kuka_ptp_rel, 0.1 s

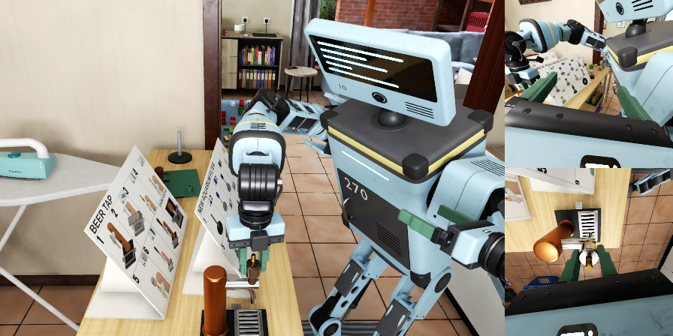R joints 134 -10 -110 58 -58 83 167, 520 90 206, 0 0 -100, -97 26 0, 32. L joints 28 50 41 134 -33 80 -40, 258 268 376, 3 -100 -7, -98 -1 -21, 110. Torso joints 447. Base. Camera 843 631 783, -44 -76 -48, -88 48 4

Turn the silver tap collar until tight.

R: PTP_REL {A1 -0.17, A2 0.55, A3 0.69, A4 0.97, A5 -1.03, A6 -0.36, A7 -5.06}
R: GRIP(41.9)
